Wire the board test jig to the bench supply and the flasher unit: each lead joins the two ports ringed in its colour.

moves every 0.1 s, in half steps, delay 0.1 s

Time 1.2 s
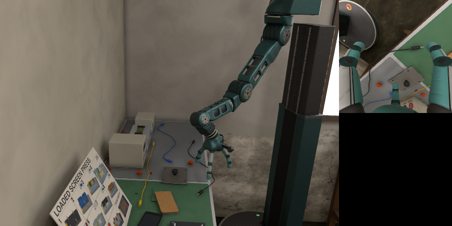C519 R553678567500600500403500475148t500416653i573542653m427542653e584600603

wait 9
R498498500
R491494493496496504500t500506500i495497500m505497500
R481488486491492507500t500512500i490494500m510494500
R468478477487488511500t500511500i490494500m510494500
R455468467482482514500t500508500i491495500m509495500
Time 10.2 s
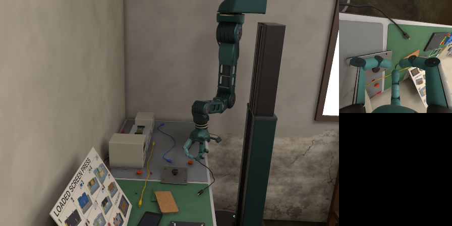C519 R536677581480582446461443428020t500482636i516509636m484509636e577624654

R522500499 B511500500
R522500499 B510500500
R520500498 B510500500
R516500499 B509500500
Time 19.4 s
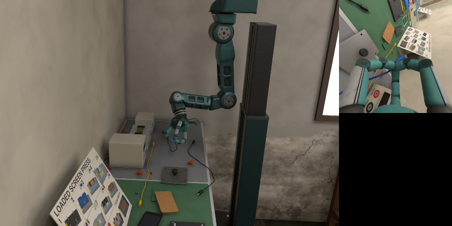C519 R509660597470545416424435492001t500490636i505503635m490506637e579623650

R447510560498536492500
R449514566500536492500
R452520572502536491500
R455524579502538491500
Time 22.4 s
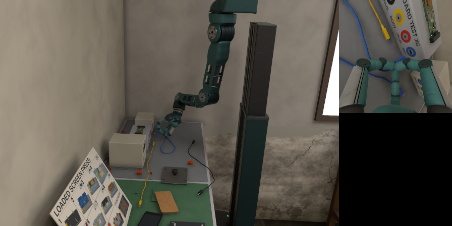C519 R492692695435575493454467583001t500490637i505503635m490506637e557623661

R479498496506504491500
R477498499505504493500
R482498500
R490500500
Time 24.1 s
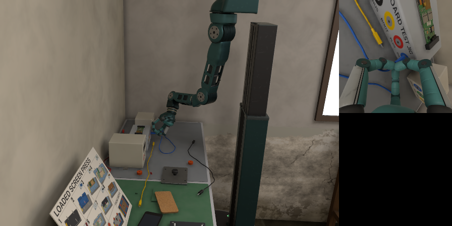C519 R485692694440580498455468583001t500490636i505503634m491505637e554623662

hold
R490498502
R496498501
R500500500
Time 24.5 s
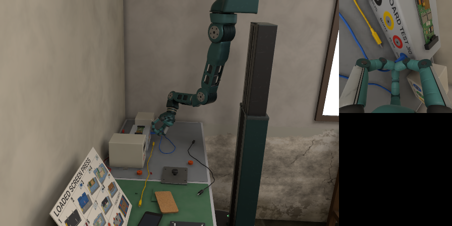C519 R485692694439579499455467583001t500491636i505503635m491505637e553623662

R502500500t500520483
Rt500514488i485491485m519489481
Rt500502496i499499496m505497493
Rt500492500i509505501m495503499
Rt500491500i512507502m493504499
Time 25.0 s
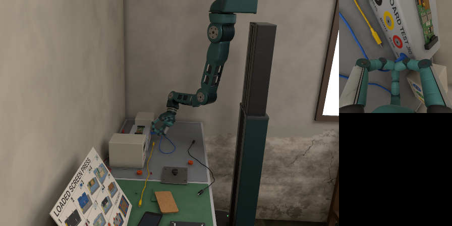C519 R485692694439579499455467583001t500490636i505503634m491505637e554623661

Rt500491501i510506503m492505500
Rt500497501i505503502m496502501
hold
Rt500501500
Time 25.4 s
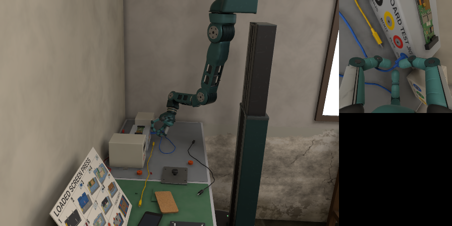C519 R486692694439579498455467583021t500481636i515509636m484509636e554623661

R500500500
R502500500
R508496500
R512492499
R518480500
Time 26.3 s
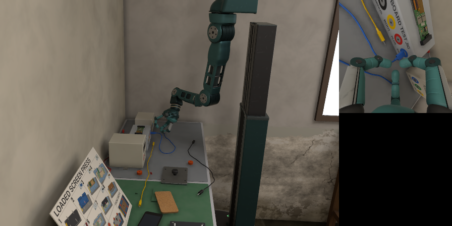C519 R491686694439579499455467583021t500482636i516509637m484509636e558623658

R502496500
hold
hold
R498498502500506500500
R499496504500512498500
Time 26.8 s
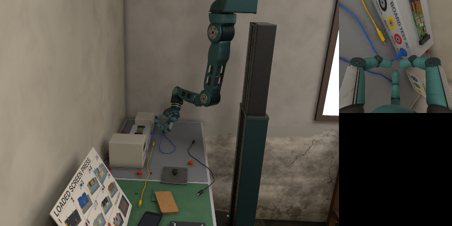C519 R491685694439579498455467583021t500482636i516509637m484509636e558624657

R499496506500522498500
R498494511500530498500
R501492512498536498500
R501492514498538498500
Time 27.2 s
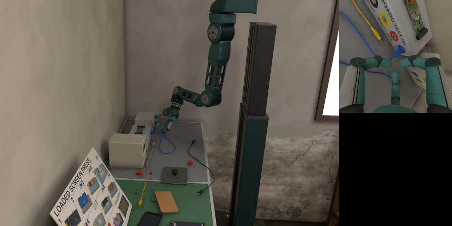C519 R491684696441580507468468589021t500482636i516509637m484509636e560624655

R501494516498538498500
R503496516496538499500
R504496518496538499500
R504498520497538496500
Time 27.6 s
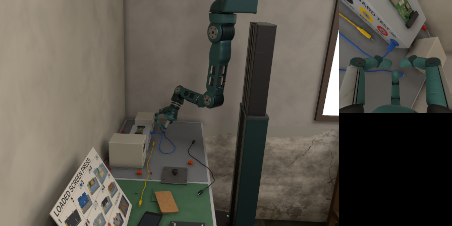C519 R492682699446581521494471595021t500482636i516509637m484509636e562624652

R505502522497538496500
R505504525497538496500
R506504527497538496500
R506506527500538498500
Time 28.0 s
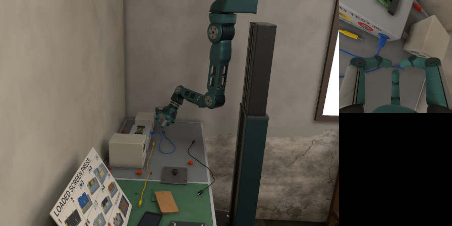C519 R493683705456583534520473594021t500482636i516509637m484509636e563624651

R505512525500538498500
R507514523499538496500
R506516521499538496500
R508518519500538498500
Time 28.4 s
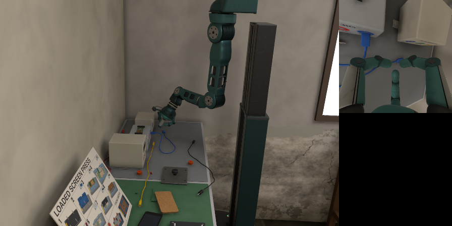C519 R495685710469585543545473585021t500482636i516509637m484509636e563624651

R509522514500538500500
R509524512500536500500
R508524511500536500500
R506522507500534502500
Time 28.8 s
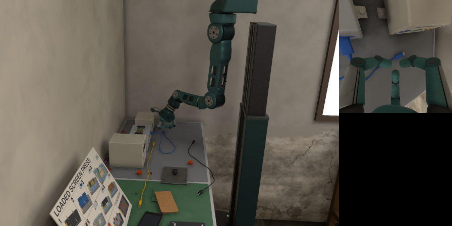C519 R497690714483585550567473569021t500482636i516509637m484509636e563624650

R505516503500524502500
R502510502500514502500
R502506502500508500500
hold
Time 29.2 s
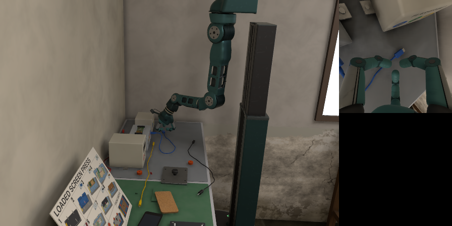C519 R498693715492585552579474555021t500482636i516509637m484509636e563624651

hold
R500500500
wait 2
R500508508
R497518517
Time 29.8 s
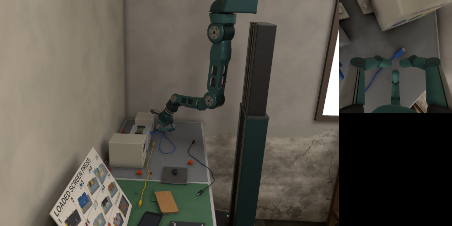C519 R498694716493585552580473554021t500482636i516509637m484509636e563624651

R495528524
R495532526498500502500
R496526521
R498518511
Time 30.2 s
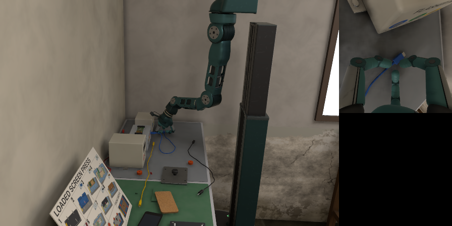C519 R498700721492585551580474554021t500482636i516509637m484509636e559624655

R498512502
R500508500
hold
hold
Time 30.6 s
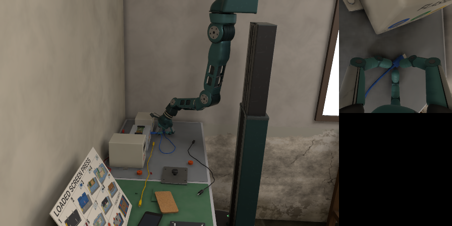C519 R497702721492585552580474554020t500482636i516509637m484509636e558624656

hold
Rt500505500i495497500m504498500
R498506500
Rt500505500
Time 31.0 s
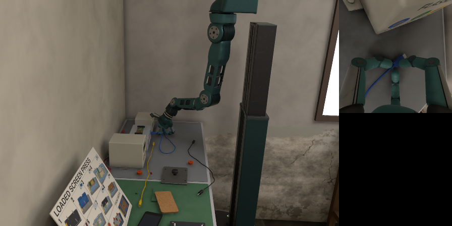C519 R498702721493586551580474554016t500485636i514508637m485509636e558624656

Rt500504500i495497499m504498500
Rt500504500i495497500m504498500
Rt500504500m504498500
Rt500504500i496497500m504498500
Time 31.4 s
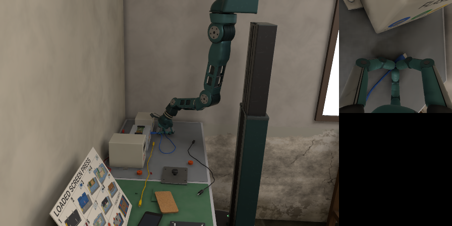C519 R498702721493586551580474554007t500490636i508505637m487508637e558624657

Rt500499500i500500499m502499500
Rt500502498i497498498m504498497
Rt500503497i495497496m505497496
Rt500505497i494497496m506496496
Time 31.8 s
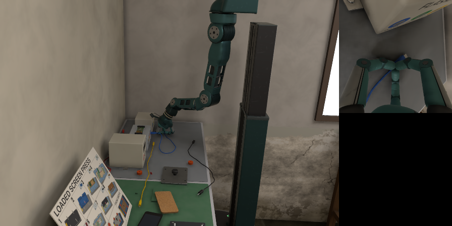C519 R498702721493585551580474554004t500491636i507504636m488507636e557624657

Rm507496496
R498498500t500506497i494497496m507496495
R498488498t500506496i494496495m508495494
R499478496
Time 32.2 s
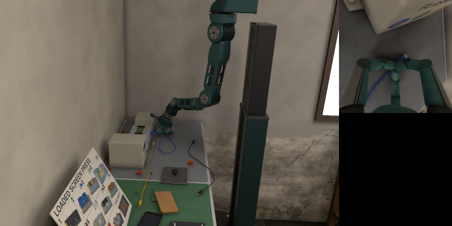C519 R497701721493585551580474554002t500491636i506503635m489507637e558624656

R501470494t500505497i495497497m506497496
R501472496
R501478496
R502488498i495497496
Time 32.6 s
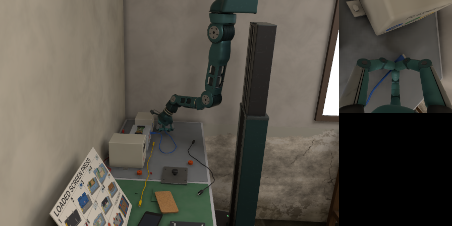C519 R497696720492585552580475554002t500491637i505503636m489506636e559624654

hold
hold
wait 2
R500498500
Re502514498
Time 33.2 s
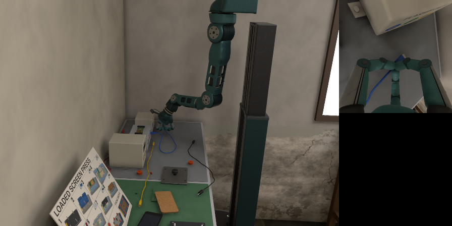C519 R498695720492585552580475554002t500491637i505503636m489506636e560624654

Re503528495
Re505534495
Re505534495
R500500500e504536497
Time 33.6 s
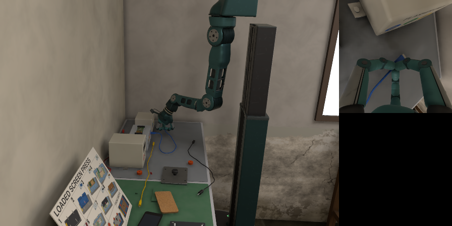C519 R497695720492585551580475554002t500491637i505503636m489506636e561629653

Re502534498
Re502526498
hold
hold
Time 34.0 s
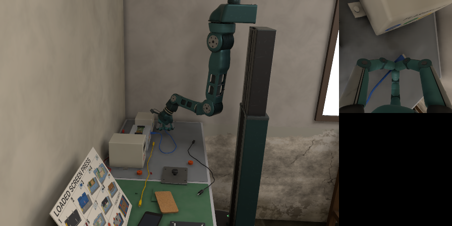C519 R498695720492585551580475554002t500491637i505503636m489506636e561635652

hold
R500502500
hold
hold
R495492513500496500500
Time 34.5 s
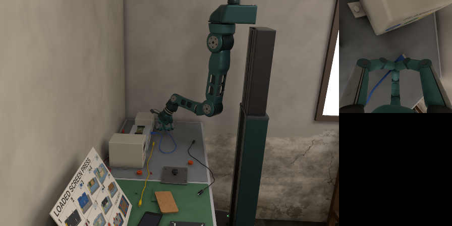C519 R498695720492585552580475554002t500491637i505503636m489506636e561636652

R492480528498494500500
R488462548496490503500
R485446566497486505500
R488434578497482507500
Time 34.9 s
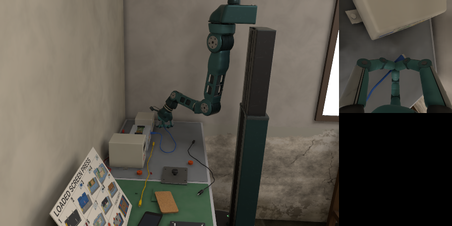C519 R496691726489586550578476558002t500491637i505503636m489506636e558635657

R495430581497478507500
R502426577502476508500
R507424574504472507500
R514428567506468509500
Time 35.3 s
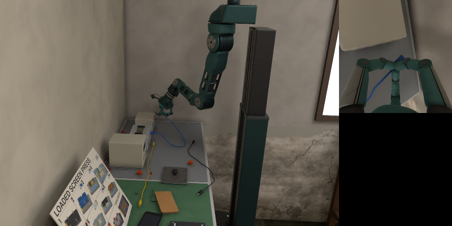C519 R494676742477585547569480570002t500491637i505503636m489506636e552632671

R517434560508466509500
R514448546510466508500
R511460532510466508500
R505480515510466508500
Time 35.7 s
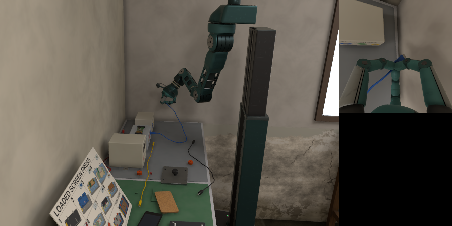C519 R497661755460581544551480584002t500491637i505503636m489506636e551627685

R498498502512466508500
R494516493510466508500
R493528485508464509500
R493540477506464507500
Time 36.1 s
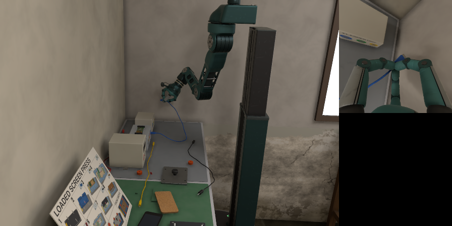C519 R496660756445574537529476592002t500491637i505503636m489506636e552625689

R494550473503464505500
R496560464499462504500t500506496i493496495m507496495
R499564455497462505500t500507495i493496494m508495494
R503566446495464503500i492496494
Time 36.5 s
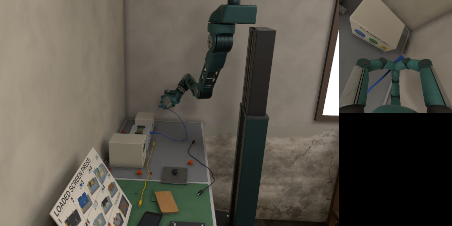C519 R495670750433571522504475597002t500491637i505503636m490506636e553624691

R506566440495464503500
R506562433493464506500
R504554432491466506500
R497542439491472504500e488496513
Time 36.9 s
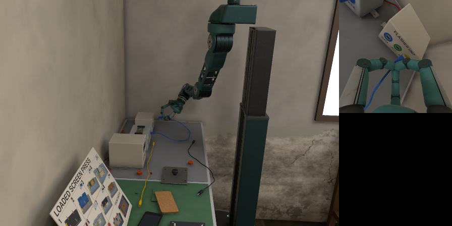C519 R496685737427568500479478595001t500491637i505503636m490506636e552622693

R490530451491480504500
R486516472494488501500t500505497i495497496m506497496
R485506489
R491504496
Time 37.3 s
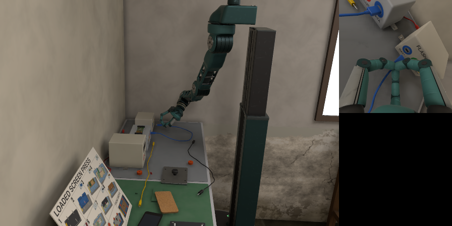C519 R494691726426566484465483592001t500491637i505503636m490506636e549621695

R496502499
hold
hold
hold
R494498499498500500500
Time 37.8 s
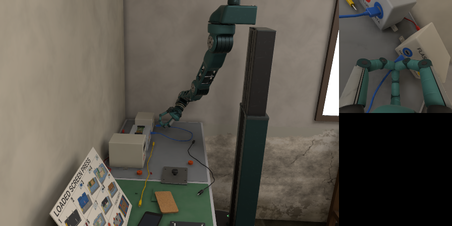C519 R493692725427566484465483592002t500491637i505503636m490506636e548620696

R488498501496500501500
R482498502
R482500500498502500500
R486500501
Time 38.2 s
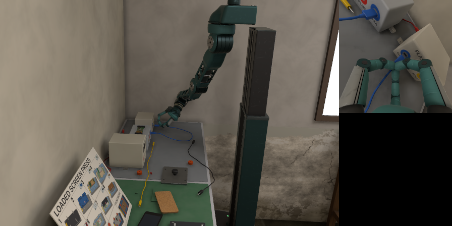C519 R490691725426565483465485592002t500491637i505503636m490506636e547618698

R492500500
hold
Rt500506496i493496495m507496495
Rt500507495i493496494m508495494
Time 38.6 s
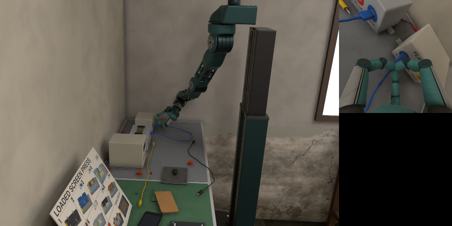C519 R489692725426565483465485593001t500491637i505503636m490506636e545617699

Ri492496494
Rt500509494i490494492m511494492
R492500500t500515488i483490483m518490483
R488500501t500520482i477487474m524486475
R484500501
R482500502
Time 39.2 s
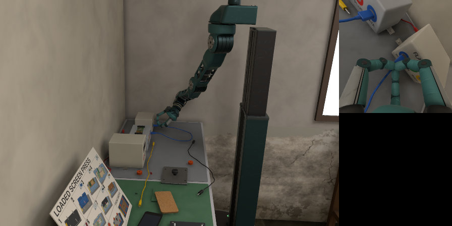C519 R488692725426565483465486593001t500491636i505503635m490506636e545617699

R480500500
R478500501
R478500501
hold
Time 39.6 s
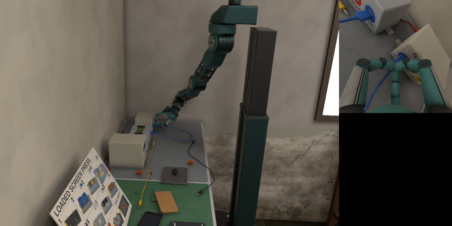C519 R487692725426565483465486593001t500491636i505503635m490506636e544616701

hold
R492498500
R498498500
R500498500
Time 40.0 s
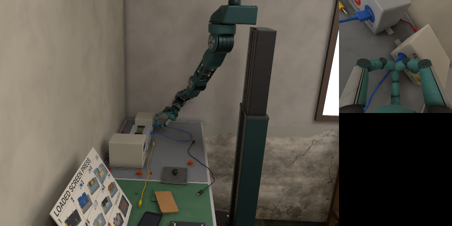C519 R487692726426565483465485593001t500491636i505503635m490506636e544616701

R502498500i477487475
Rt500514488i484491483m518489483
Rt500501496i498499495m506497494
Rt500491500i509505500m496503499
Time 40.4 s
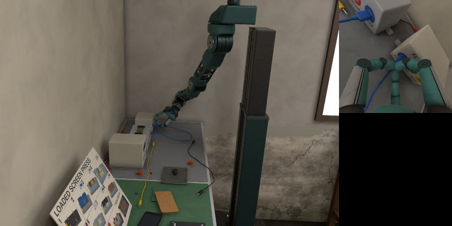C519 R487692726426565483465485593001t500491637i505503636m490506636e544617700

Rt500490500i511506501m494504500
Rm493504502
Rm496502501
hold
